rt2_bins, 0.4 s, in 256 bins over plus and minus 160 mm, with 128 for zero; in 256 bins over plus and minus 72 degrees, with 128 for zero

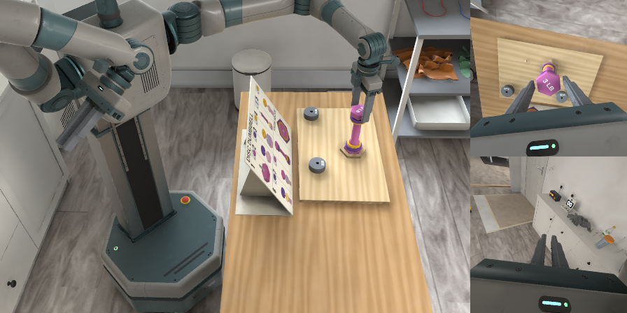R 360 -323 535, -3 -85 -52, -99 -6 16, 14. L 565 574 207, 0 0 -100, 88 -48 0, 75. Base. Camera 1234 -529 1290, -54 44 -72, 67 74 -5

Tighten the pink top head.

0 128 128 128 128 128 128 228 128 128 127 128 128 213 106 128 128 128
